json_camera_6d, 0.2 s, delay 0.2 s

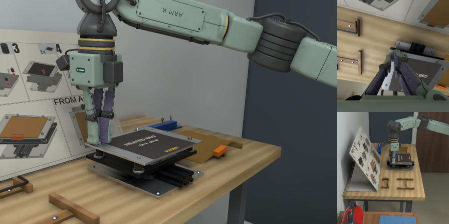R -133 41 612, -5 98 21, 44 -17 88, 6. Base. Camera 259, 5 -98 -21
{"arm": {"position": [-0.133, 0.041, 0.612], "rotation": [-0.898, -0.135, 0.418, 0.437, -0.173, 0.883], "gripper": 0.006}, "base": [0.000, 0.000, 0.000]}

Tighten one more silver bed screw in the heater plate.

{"arm": {"position": [-0.132, 0.042, 0.607], "rotation": [-0.869, 0.065, -0.491, -0.493, -0.208, 0.845], "gripper": 0.022}, "base": [0.000, 0.000, 0.000]}
